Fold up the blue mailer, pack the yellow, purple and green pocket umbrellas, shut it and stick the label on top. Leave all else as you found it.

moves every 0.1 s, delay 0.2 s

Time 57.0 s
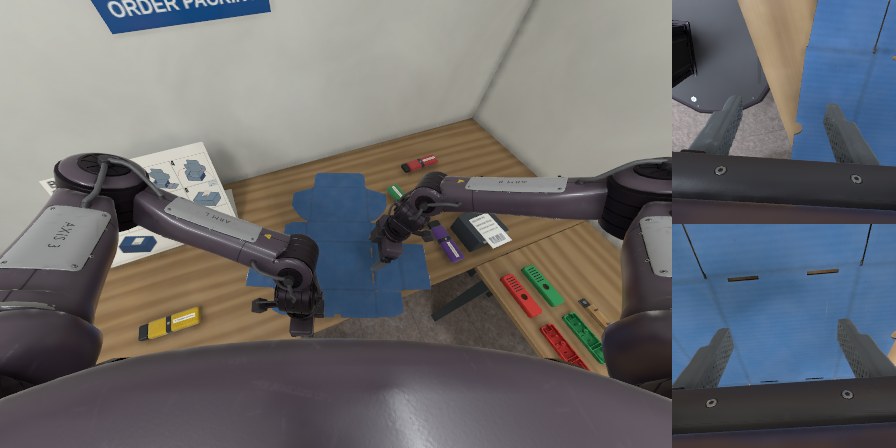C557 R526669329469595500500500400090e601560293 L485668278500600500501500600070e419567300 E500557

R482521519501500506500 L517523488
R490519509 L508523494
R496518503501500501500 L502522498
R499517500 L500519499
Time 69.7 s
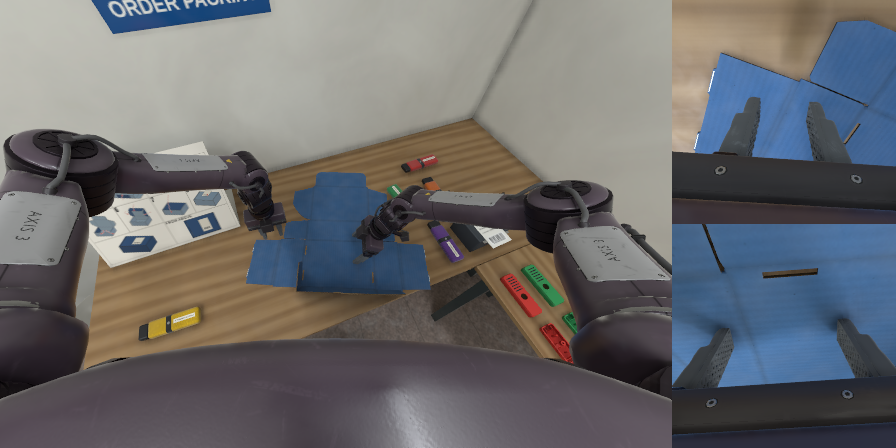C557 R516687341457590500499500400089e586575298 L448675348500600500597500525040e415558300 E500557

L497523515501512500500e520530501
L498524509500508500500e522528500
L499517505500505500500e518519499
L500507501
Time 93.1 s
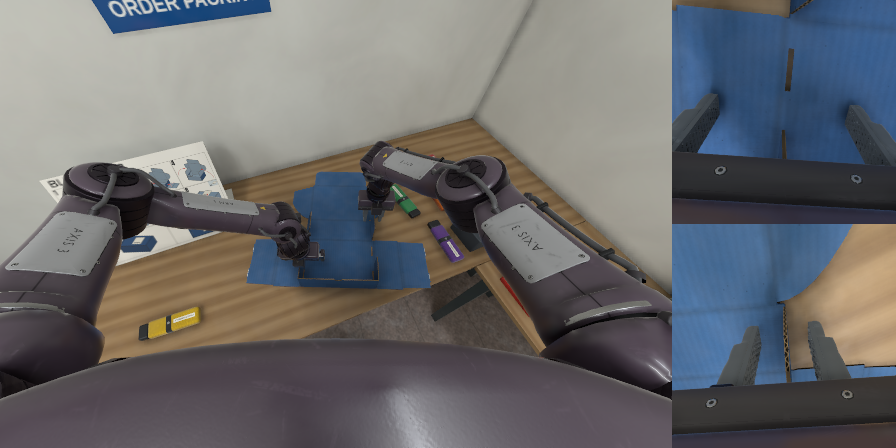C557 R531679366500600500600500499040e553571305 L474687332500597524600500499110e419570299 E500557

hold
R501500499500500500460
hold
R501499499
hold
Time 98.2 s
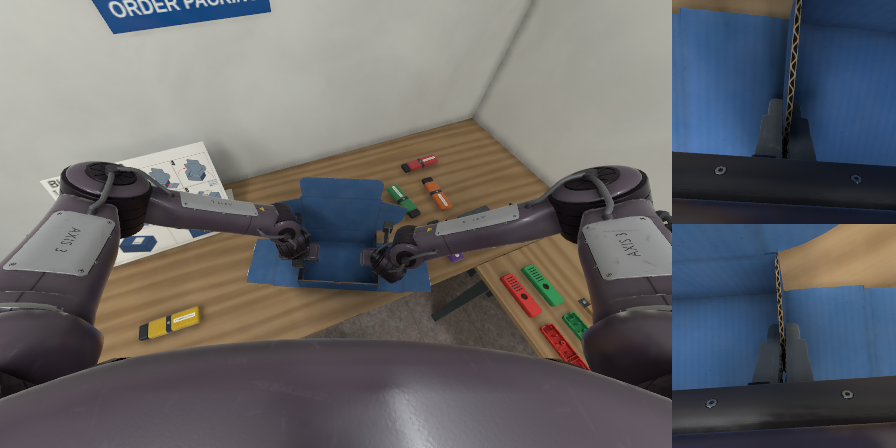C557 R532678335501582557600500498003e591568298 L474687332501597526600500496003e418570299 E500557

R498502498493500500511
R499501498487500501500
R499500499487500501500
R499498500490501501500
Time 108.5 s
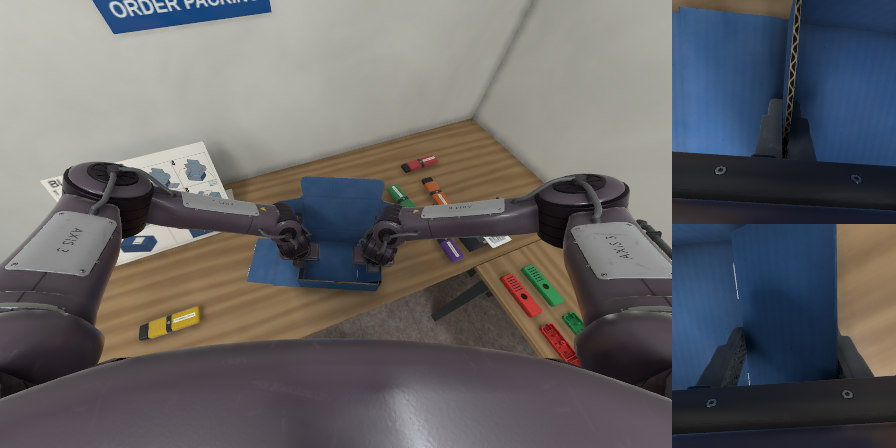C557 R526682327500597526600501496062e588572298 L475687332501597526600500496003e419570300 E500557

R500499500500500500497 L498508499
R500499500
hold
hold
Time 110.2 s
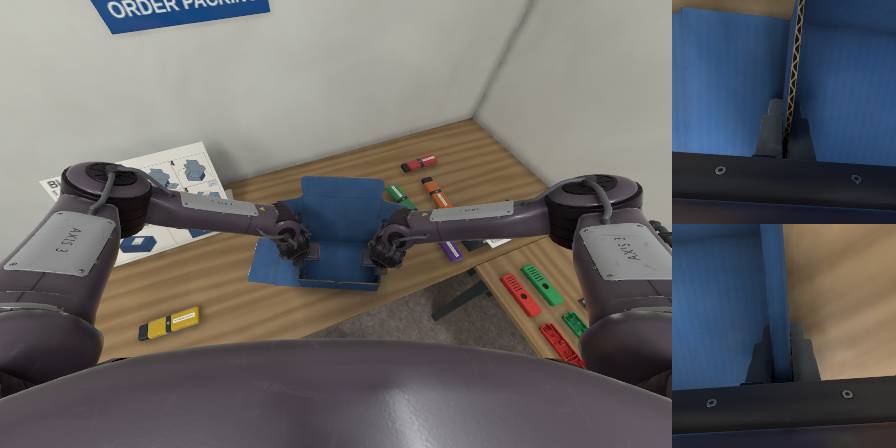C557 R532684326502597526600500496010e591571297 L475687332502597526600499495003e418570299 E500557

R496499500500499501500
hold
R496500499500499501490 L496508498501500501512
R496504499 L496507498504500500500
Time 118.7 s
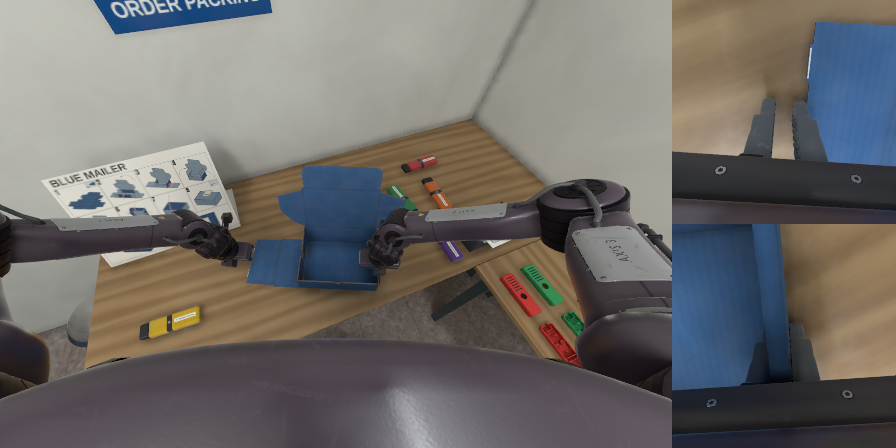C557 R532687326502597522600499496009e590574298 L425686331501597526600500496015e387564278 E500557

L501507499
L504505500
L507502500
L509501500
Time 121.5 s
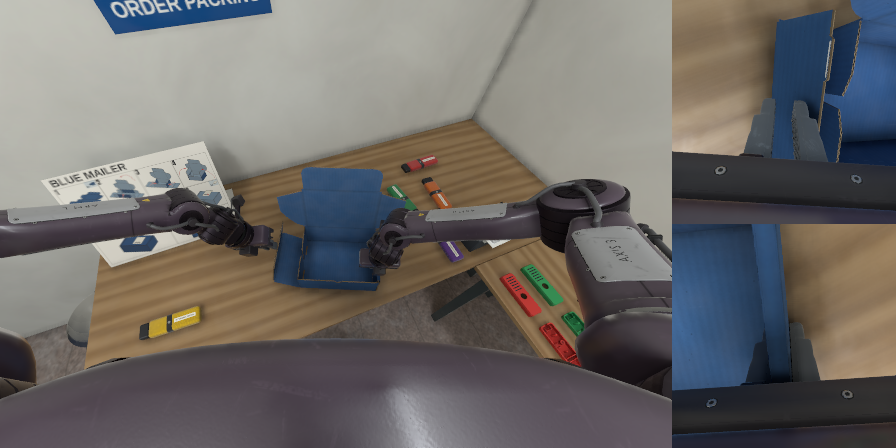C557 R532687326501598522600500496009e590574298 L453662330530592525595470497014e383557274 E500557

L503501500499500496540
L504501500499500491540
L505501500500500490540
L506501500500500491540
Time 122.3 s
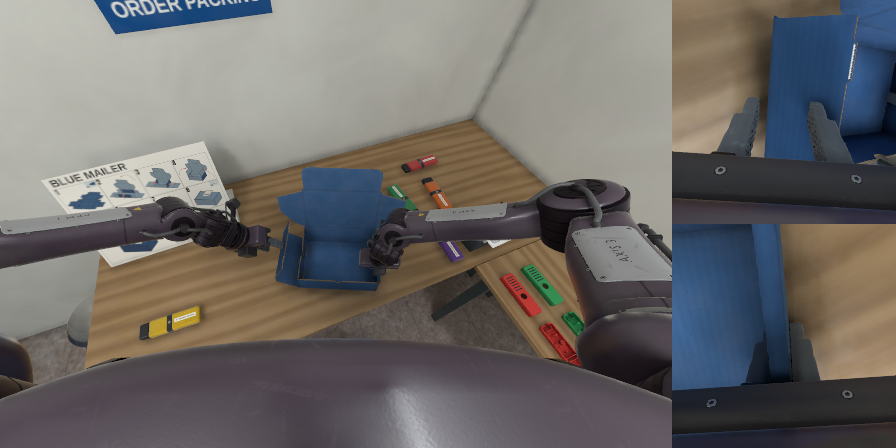C557 R532687326502598522600499496009e590574298 L456663330545586524589454497049e381559270 E500557

L527503499500500499500
L527507499
L526509499500500504500
L524511499500500509500
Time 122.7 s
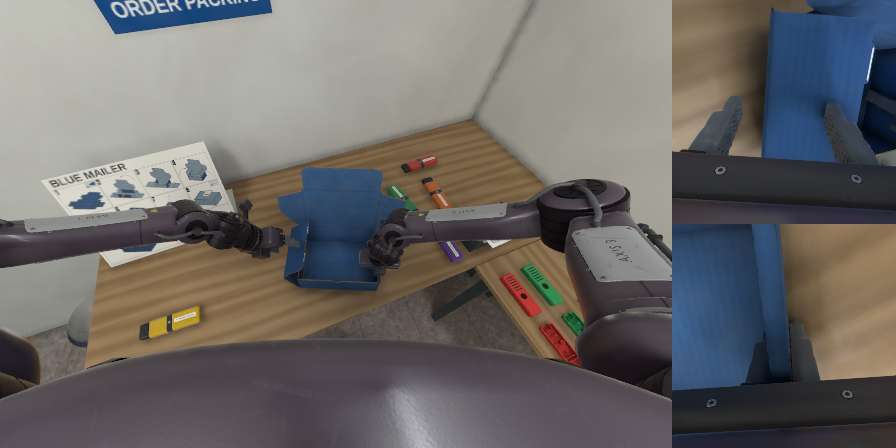C557 R532687326501598522600500496009e590574298 L466663329549584525587450497070e384562274 E500557

L520512499500500513500e527503529
L516513500500500516500
L512512500501501517500
L509512500501501518500
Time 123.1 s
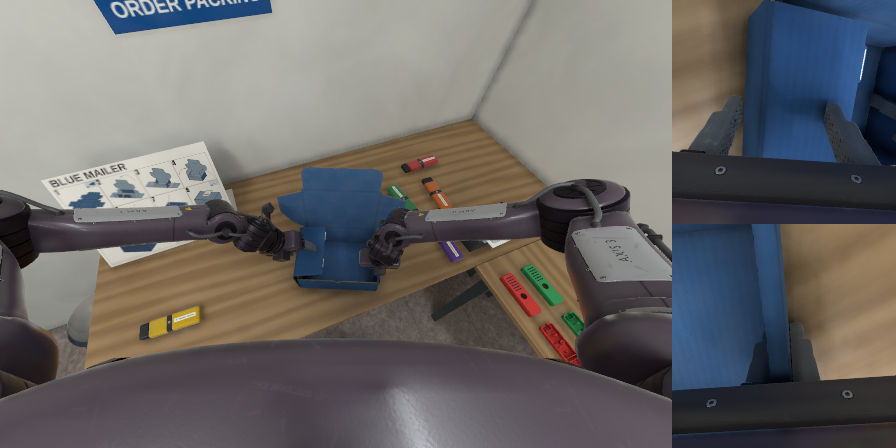C557 R532687326501598522600499496009e590574298 L477667329539588525592460498071e392565284 E500557

L507514500500500518500
L505516500500500517500
L503515500501500513500
L501513500501500509500
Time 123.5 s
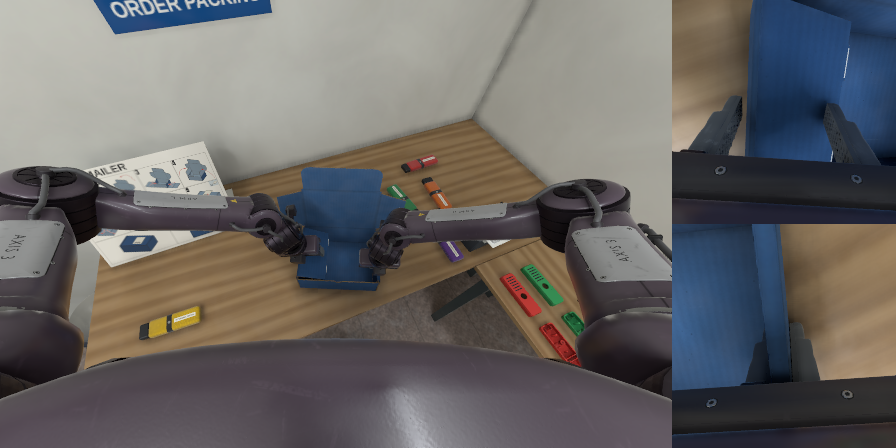C557 R532687326501598522600500496009e590574298 L480673329515596525599485497070e408567296 E500557

L500508500500500506500
hold
L500501500500500500497
L500501500500500500509
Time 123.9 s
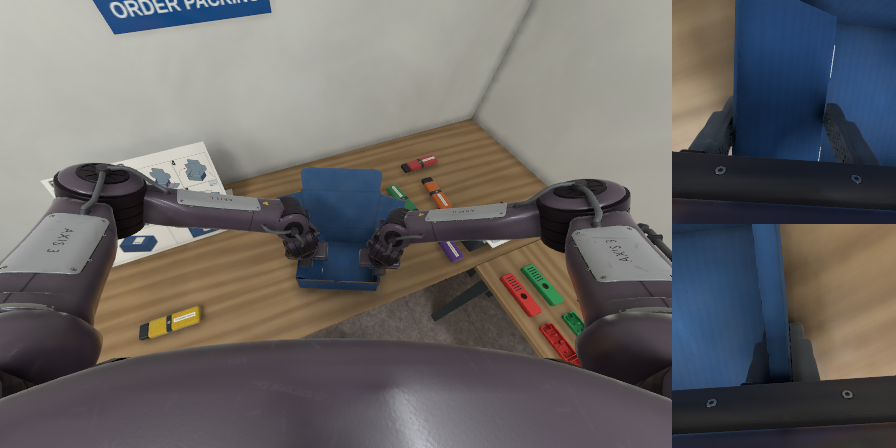C557 R531687326501598522600500496009e589574298 L481678329501597526600500497071e418570300 E500557

hold
hold
hold
hold
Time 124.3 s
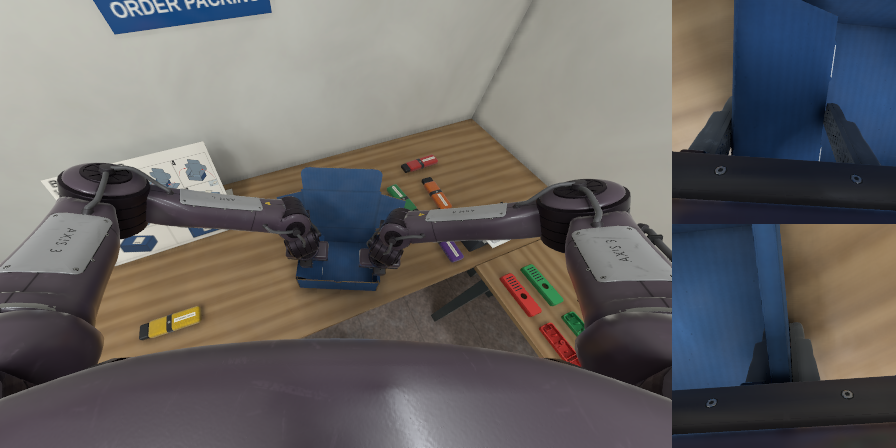C557 R531687326501598522600500496009e590574298 L481678329501597526600500497070e418570300 E500557

hold
hold
L498503500500500500490
L495506500500500500490
L494509500500500500490
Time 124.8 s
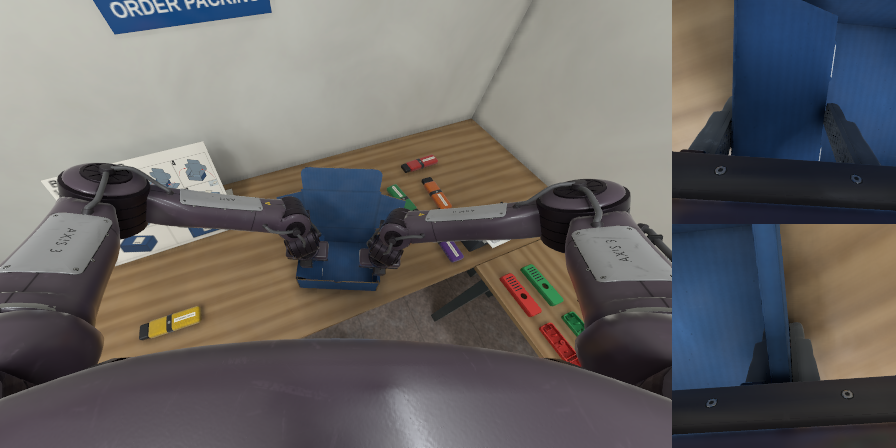C557 R531687326501598522600500496009e590574298 L481678329501597526600500497070e418570300 E500557

L495509501
L495509501
L494509501500500501490
L495506501500500501490
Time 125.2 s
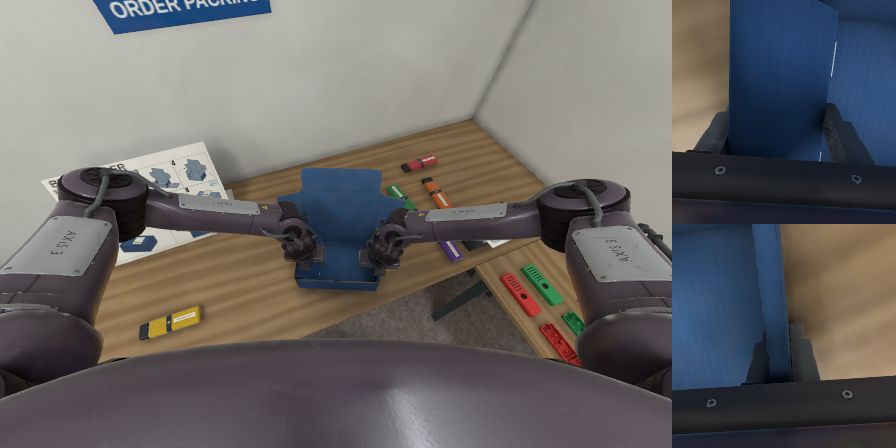C557 R531687326501598522600500496009e589573298 L479682328502597526600499496064e417571299 E500557

L496502501500499501485
hold
hold
hold
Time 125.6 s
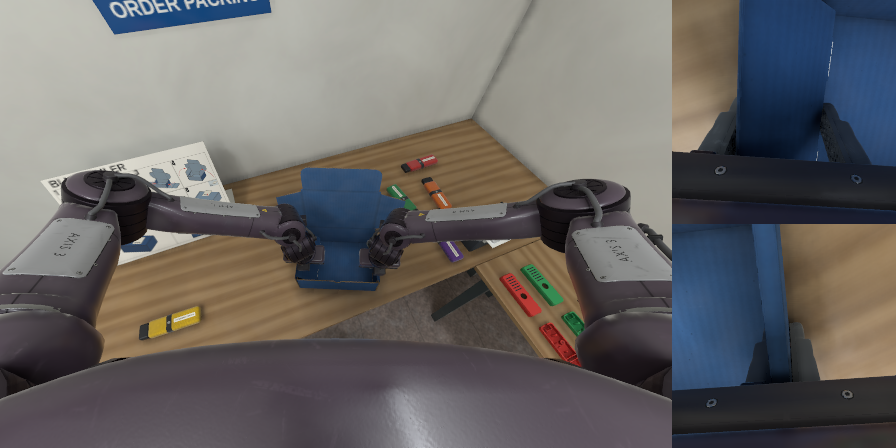C557 R531687326501598522600500496009e589573298 L479684328501597526600500497060e417572299 E500557

hold
L496499501500500500490
L492499501500500500490
L492499501500500500490
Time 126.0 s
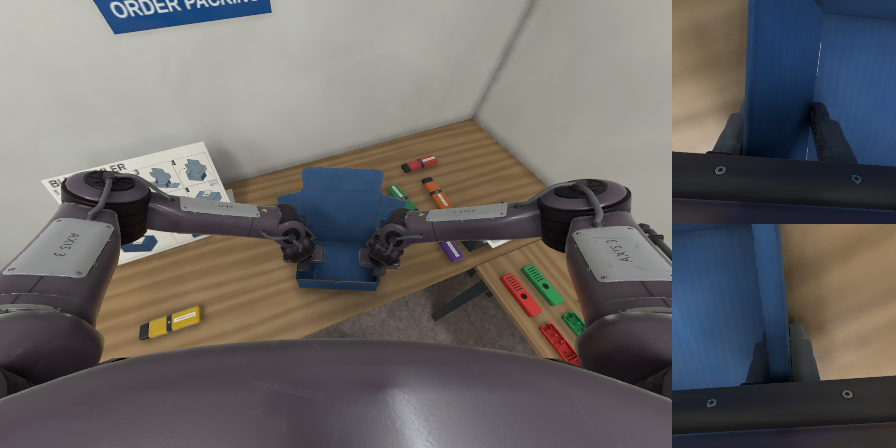C557 R531687326501598522600500496009e590573297 L477684328500597526600501497040e417572299 E500557

L489500501500500500490
L492500501500500500490
L493500501500500501490
L496500501500500501490
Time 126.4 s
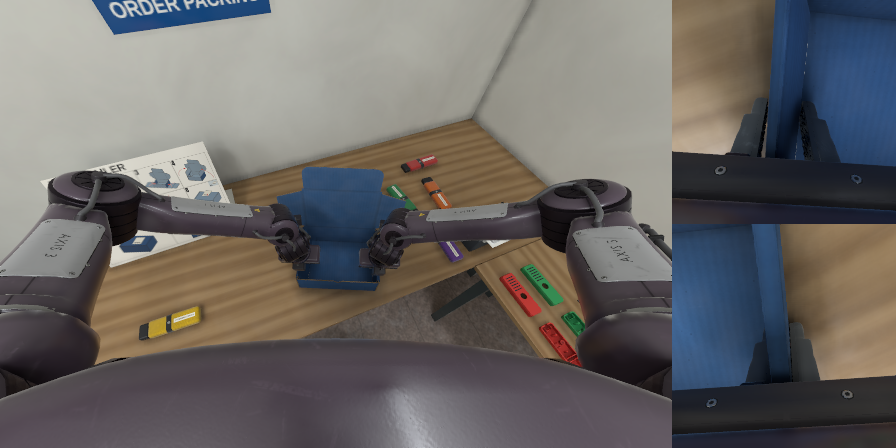C557 R531687326500598522600501496009e589573297 L475684328502597526600499497022e414572298 E500557

L497500501500500501490
hold
L500499501500500500496
hold
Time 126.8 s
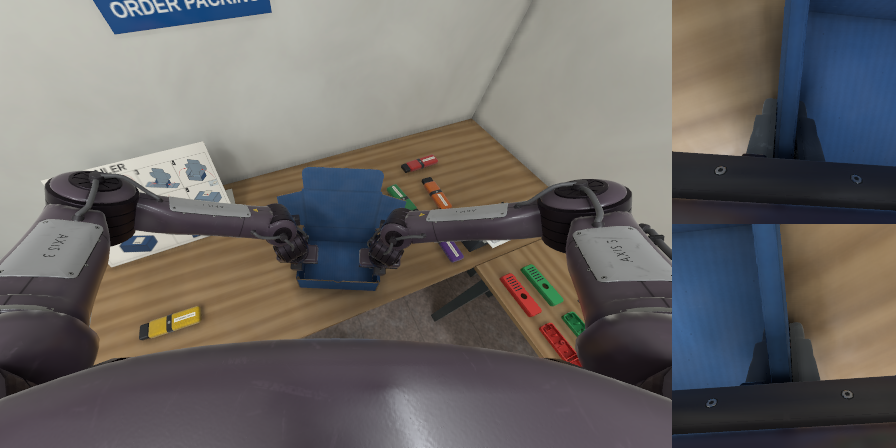C557 R531687326500598522600501496009e590573297 L474684329501597525600500497011e414571297 E500557

hold
hold
hold
hold
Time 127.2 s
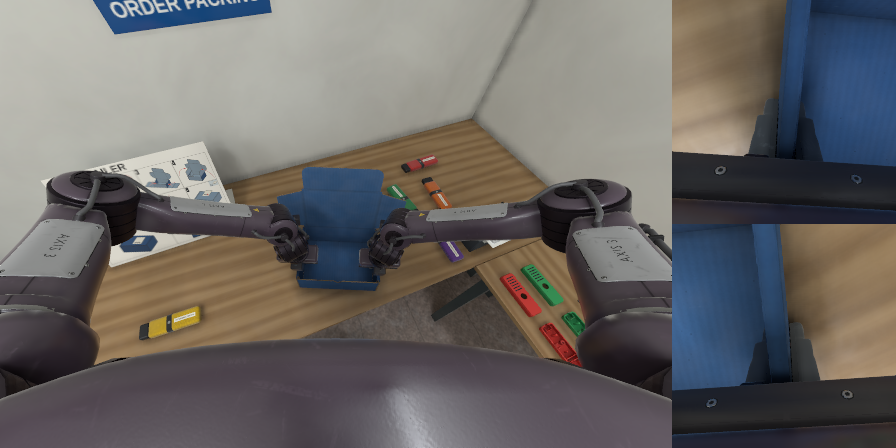C557 R531687326500598522600500496009e590573297 L474684329500597525600501497009e414572297 E500557

hold
hold
hold
hold
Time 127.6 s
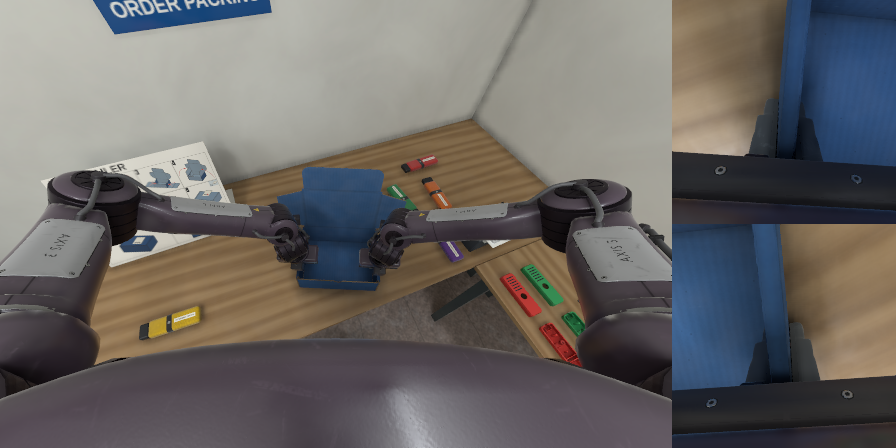C557 R531687326500598522600501496009e590573297 L474684329500597525600501497009e414572298 E500557

hold
hold
L501501500
L501505500
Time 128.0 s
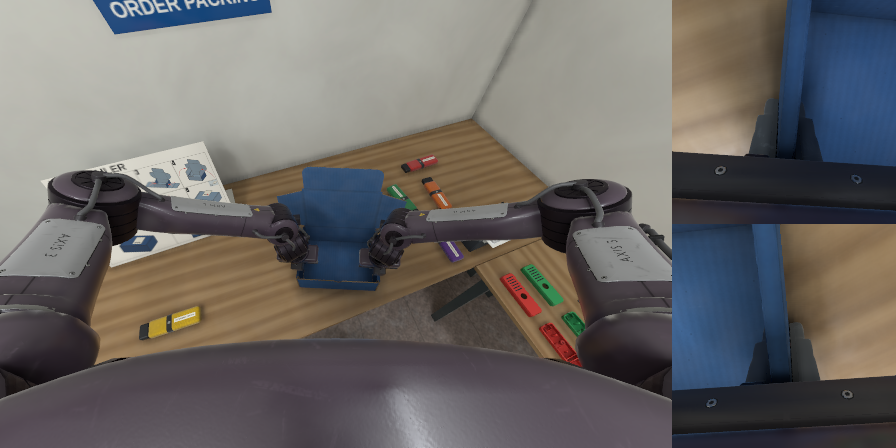C557 R531687326500598522600501496009e590573297 L474684329500597526600501497009e415572298 E500557

L501509500
L501511500
R502514501505500500500 L501515500500500500500
L501519499
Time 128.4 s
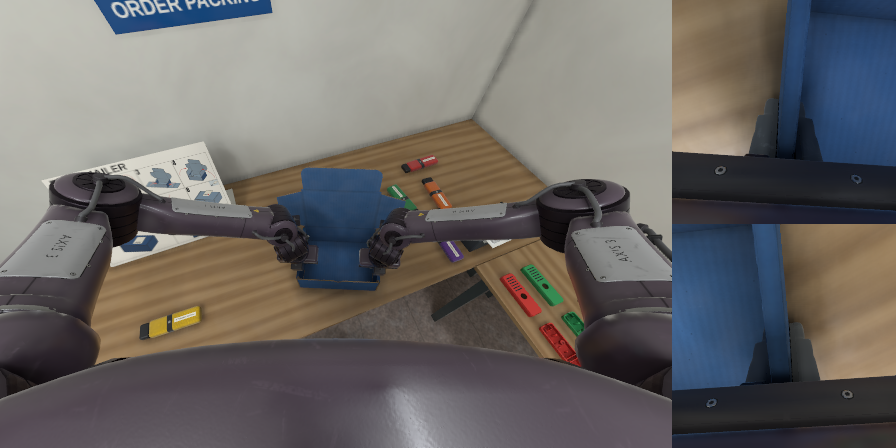C557 R532687327501598522600500496009e590574298 L474685329501597526600500497009e415572298 E500557

L501520499
hold
hold
hold
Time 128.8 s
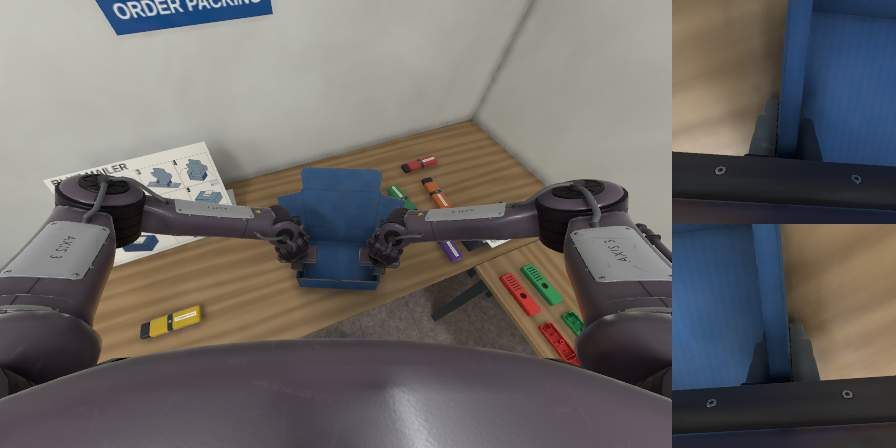C557 R531687328501598522600500496009e589574299 L474686330500597525600500497010e415573299 E500557

hold
hold
hold
R501516501505499500506
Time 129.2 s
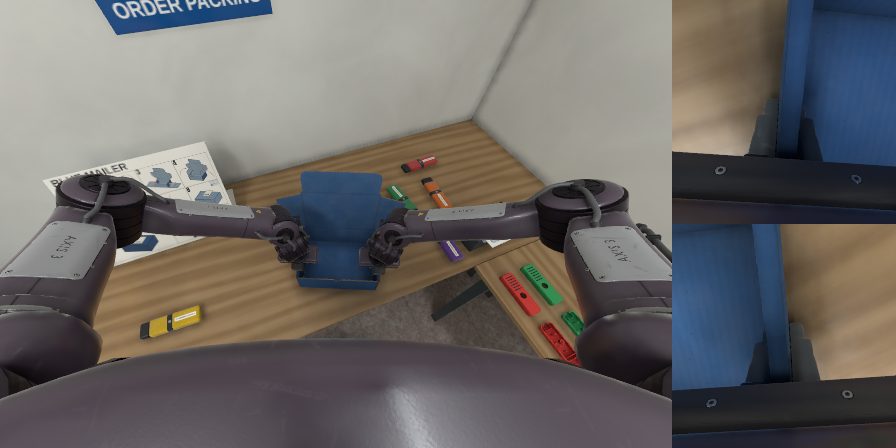C557 R531687327501598522600500496009e589574299 L474686330500597525600500497009e416573299 E500557

R500517501
hold
hold
hold
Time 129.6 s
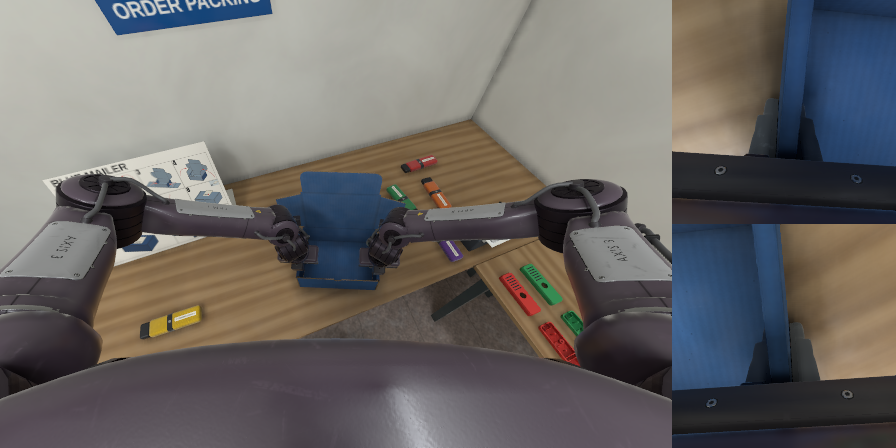C557 R531687328501598522600500496009e589574299 L474687330500597525600500497009e415573299 E500557

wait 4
R500512501505499500521
R500507501
R500502501
R500498501
hold
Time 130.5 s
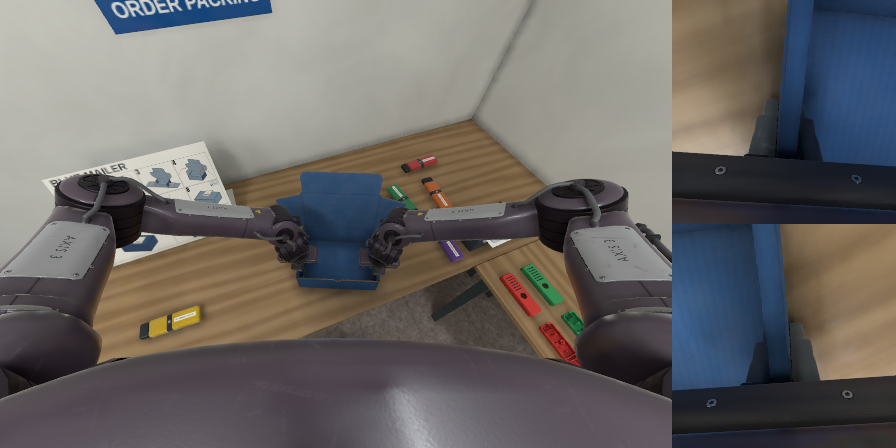C557 R531687327501598522600500496009e589574298 L474686329500597525600500497010e415573298 E500557

R500499500
hold
hold
R501499501
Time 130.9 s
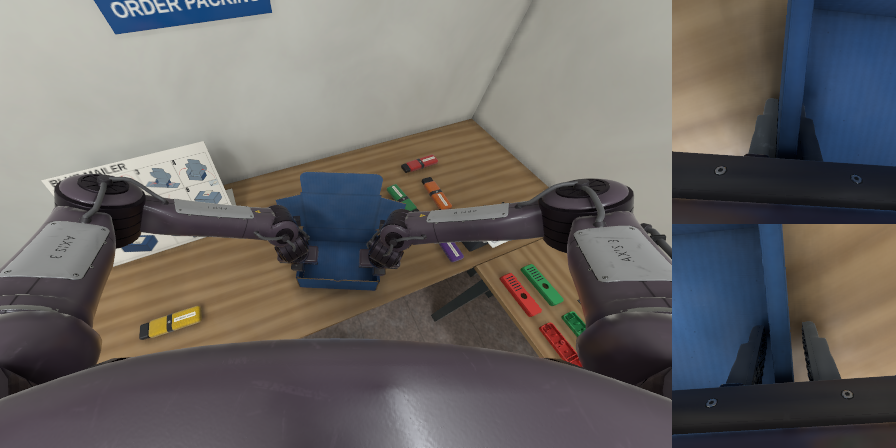C557 R531686327501597525600500497030e590573298 L474686329500597525600500497009e415573298 E500557

R501497501
R500495501
R500495501
hold
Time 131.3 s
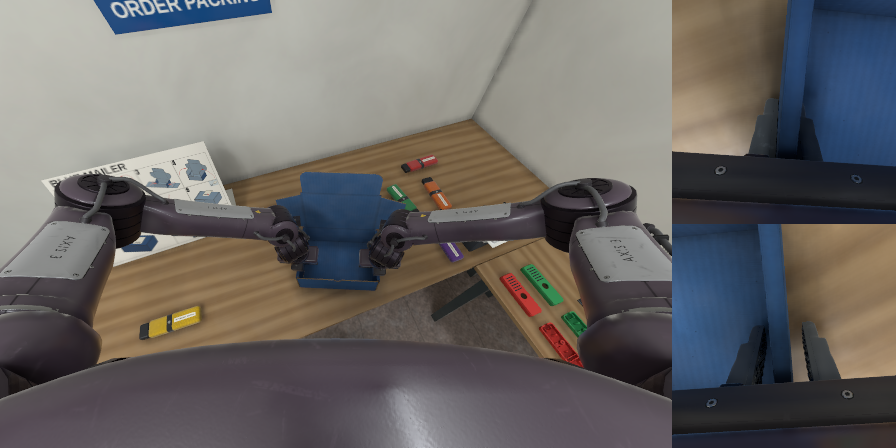C557 R531685327501597526600500497030e591573298 L474686329500597525600500497009e415573298 E500557

R500500501
hold
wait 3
R500501502
hold
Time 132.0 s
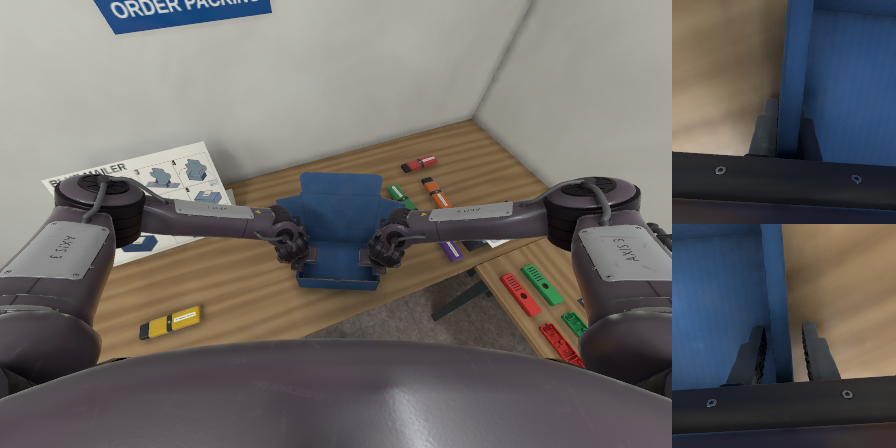C557 R531683327501597526600500497030e591572298 L474686329500597525600500497009e415573298 E500557

R500501501
hold
hold
R501501500500500500478
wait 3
R500500501
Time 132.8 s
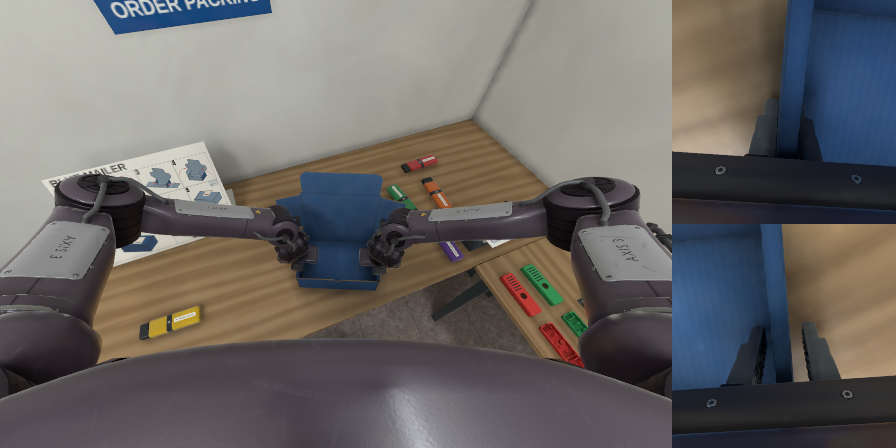C557 R531684327501597526600500497030e591572298 L474686329500597525600500497009e415573298 E500557

hold
hold
hold
R499501501500500500497
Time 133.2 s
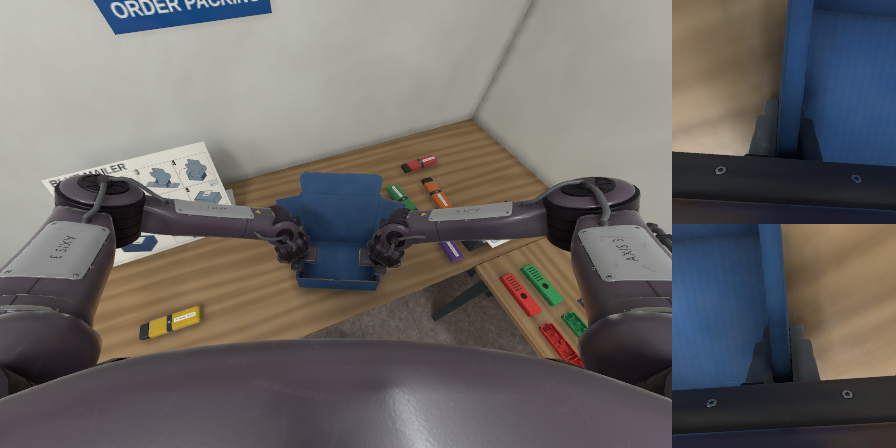C557 R531684327501597526600500497009e591572298 L473686329500597525600500497009e415573298 E500557

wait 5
R500505501
R500510501e497502501
R500514501e493504502
R500519501e494508500
R500523501
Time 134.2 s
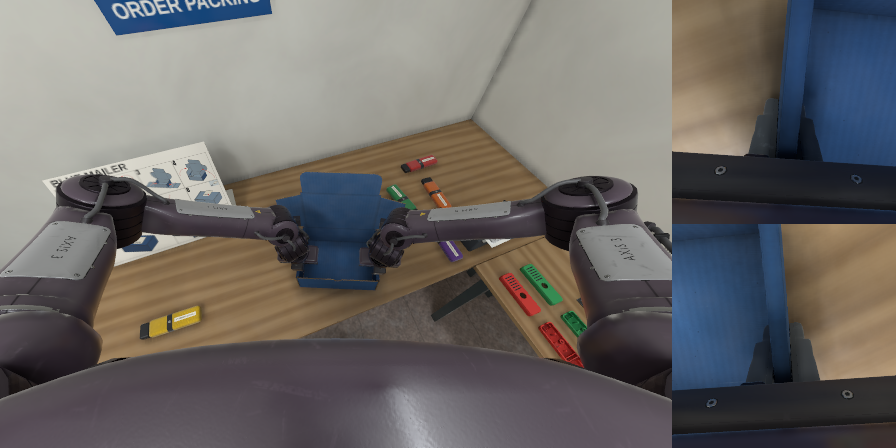C557 R531684328501596526600500497009e590572299 L473687330500597525600500497009e415573299 E500557

R500525500499500501508
R500522500
R500520500
hold
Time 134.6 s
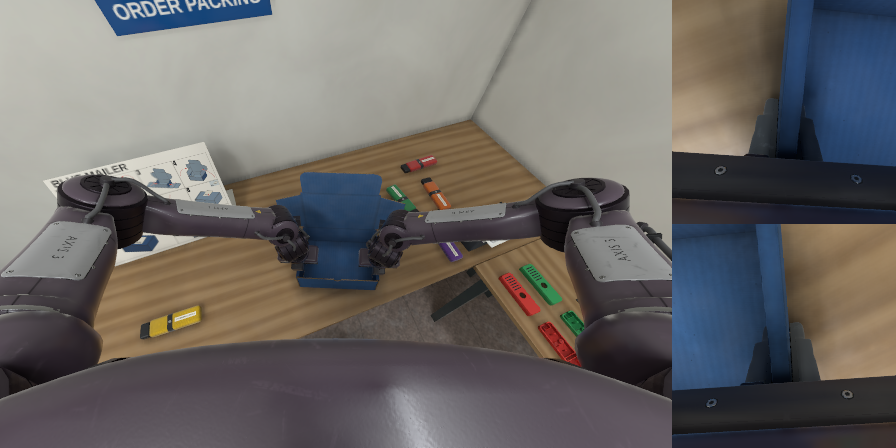C557 R531686328501597526600499497010e589573299 L473687330500597525600500497009e416574299 E500557

hold
hold
hold
hold
hold
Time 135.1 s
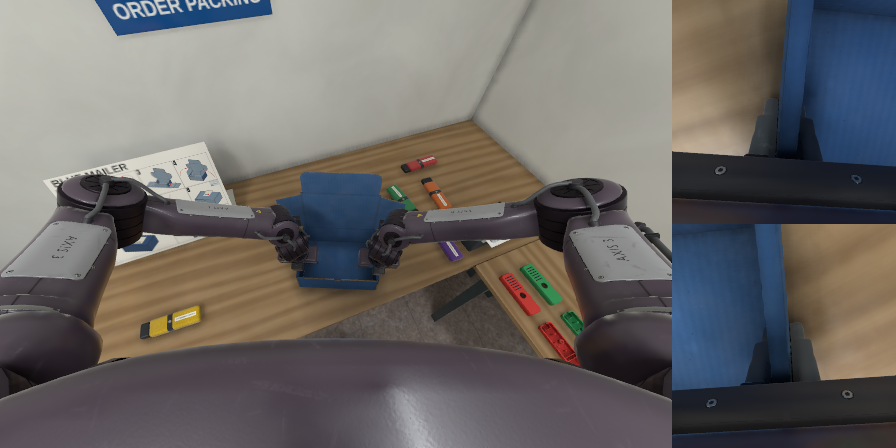C557 R531687328501597524600499497010e589574299 L474687330500597525600500497009e416574299 E500557

R500508502503500501534 L501507500502500499535
R500500502 L501500500
R500498502 L501498500
R501498501 L501496499502500500500
R501489497 L500487496e498491502
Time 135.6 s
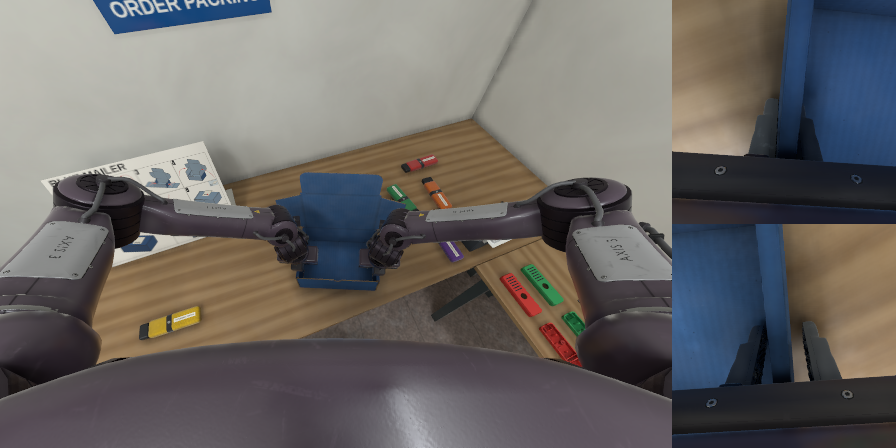C557 R531686326500597523600500497038e590573297 L474686328501597524600500497010e415573297 E500557

R501478496 L500477496502500500500
R500464497503500500500 L500463497503500500500
R500456497 L498455496
R502458496501499499500e509479500 L496458494501497499500
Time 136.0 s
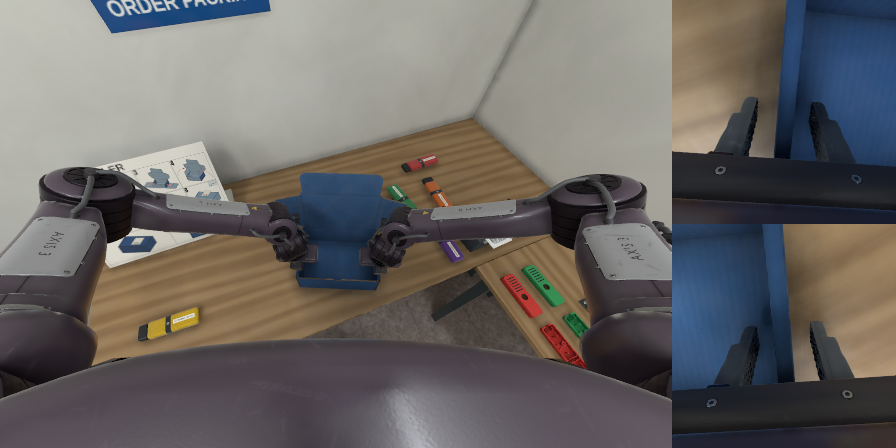C557 R531681325500597526600500497044e592570296 L474680327501597526600500497044e413569296 E500557

R508465493500498499500e510478498 L492466491500493498500
R520472491498496499500e521479490 L485474487499489497500
R533479491496494498500 L479481484498485496500
R542486498494493498500 L475487482497483496500
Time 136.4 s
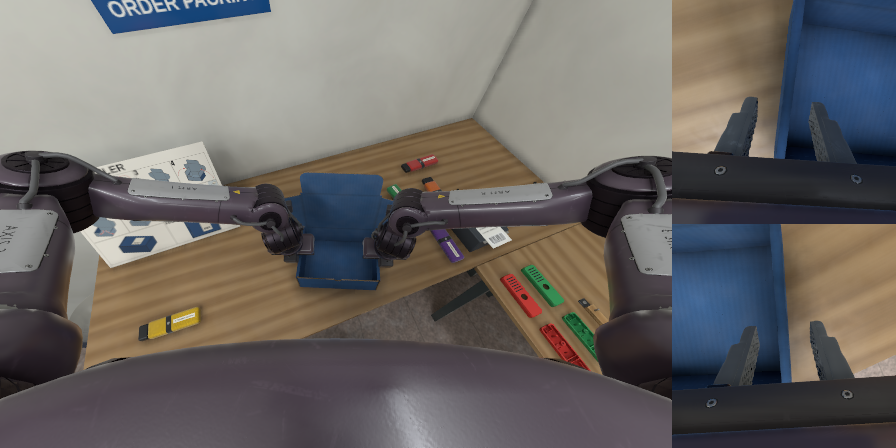C557 R533663324501596528600500498044e598561295 L472662325501596528600498502044e406561295 E500557

R546492508494493499500 L472491483497482496500
R548497516494493499500 L470494484497482496500
R547500520494493499500 L469495484497483496500e476495475
R545502522495493498500 L469497484497483496500e477494474
